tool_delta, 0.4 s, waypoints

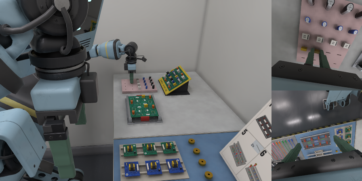R -99 223 250, 0 100 0, -10 0 100, 110. L -24 535 1154, 1 100 0, 10 0 -100, 18. Base. Camera 570, 0 47 88, 100 -1 0

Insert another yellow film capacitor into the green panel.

L500501490500500500492 B500500500
